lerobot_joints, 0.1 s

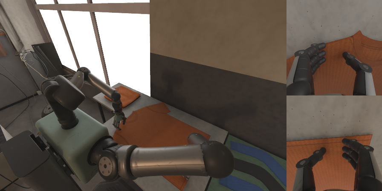R joints -39 122 3 115 -45 9 -47, 399 -454 28, -3 1 -100, -100 6 3, 43, tips 0 -31 145, 23 29 147, 0 29 147, -23 29 147. L joints 107 30 -127 118 -58 1 -10, 436 154 28, -1 0 -100, 100 -5 -1, 45, tips 0 32 145, 23 -30 147, 0 -30 147, -23 -30 147. Torso joints 696. Base. Camera -70 -500 924, 64 50 -59, 59 -81 -4
{"right_j1.pos": -38.8, "right_j2.pos": 121.7, "right_j3.pos": 2.7, "right_j4.pos": 114.7, "right_j5.pos": -44.8, "right_j6.pos": 8.5, "right_j7.pos": -47.0, "right_grip.pos": 34, "right_thumb_x.pos": 0.0, "right_thumb_y.pos": -31.3, "right_thumb_z.pos": 144.8, "right_index_x.pos": 23.0, "right_index_y.pos": 29.3, "right_index_z.pos": 146.6, "right_middle_x.pos": 0.0, "right_middle_y.pos": 29.3, "right_middle_z.pos": 146.6, "right_ring_x.pos": -23.0, "right_ring_y.pos": 29.3, "right_ring_z.pos": 146.6, "left_j1.pos": 107.5, "left_j2.pos": 30.2, "left_j3.pos": -127.4, "left_j4.pos": 118.3, "left_j5.pos": -58.0, "left_j6.pos": 1.3, "left_j7.pos": -9.9, "left_grip.pos": 35, "left_thumb_x.pos": 0.0, "left_thumb_y.pos": 31.9, "left_thumb_z.pos": 145.2, "left_index_x.pos": 23.0, "left_index_y.pos": -30.5, "left_index_z.pos": 147.0, "left_middle_x.pos": 0.0, "left_middle_y.pos": -30.5, "left_middle_z.pos": 147.0, "left_ring_x.pos": -23.0, "left_ring_y.pos": -30.5, "left_ring_z.pos": 147.0, "t1.pos": 696.2, "forward.pos": 0.0, "left.pos": 0.0, "turn_left.pos": 0.0}

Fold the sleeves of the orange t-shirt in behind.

{"right_j1.pos": -40.0, "right_j2.pos": 121.7, "right_j3.pos": 3.2, "right_j4.pos": 114.5, "right_j5.pos": -44.2, "right_j6.pos": 8.0, "right_j7.pos": -46.9, "right_grip.pos": 34, "right_thumb_x.pos": 0.0, "right_thumb_y.pos": -32.1, "right_thumb_z.pos": 145.2, "right_index_x.pos": 23.0, "right_index_y.pos": 29.7, "right_index_z.pos": 146.7, "right_middle_x.pos": 0.0, "right_middle_y.pos": 29.7, "right_middle_z.pos": 146.7, "right_ring_x.pos": -23.0, "right_ring_y.pos": 29.7, "right_ring_z.pos": 146.7, "left_j1.pos": 106.7, "left_j2.pos": 29.8, "left_j3.pos": -127.5, "left_j4.pos": 117.7, "left_j5.pos": -57.7, "left_j6.pos": 0.8, "left_j7.pos": -10.0, "left_grip.pos": 35, "left_thumb_x.pos": 0.0, "left_thumb_y.pos": 31.0, "left_thumb_z.pos": 145.0, "left_index_x.pos": 23.0, "left_index_y.pos": -30.3, "left_index_z.pos": 147.1, "left_middle_x.pos": 0.0, "left_middle_y.pos": -30.3, "left_middle_z.pos": 147.1, "left_ring_x.pos": -23.0, "left_ring_y.pos": -30.3, "left_ring_z.pos": 147.1, "t1.pos": 696.2, "forward.pos": 0.0, "left.pos": 0.0, "turn_left.pos": 0.0}
